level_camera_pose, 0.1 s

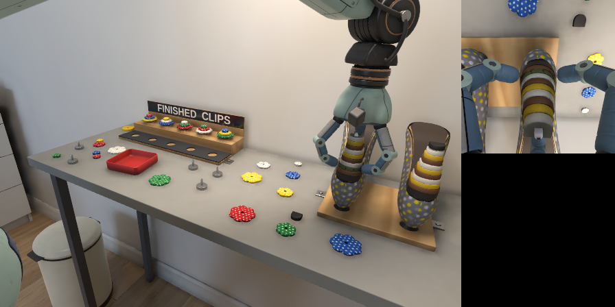R 230 224 473, 0 100 -1, -51 0 86, 50, tips 0 -33 133, 28 16 133, -29 17 133. Base. Camera 1136, 1 40 92, 100 -2 0
R558556368500600499449500586050t500500500i500500500m500500500 B500500500

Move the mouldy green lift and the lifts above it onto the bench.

R558556368500600500449500586039t500505499i496497499m505497499
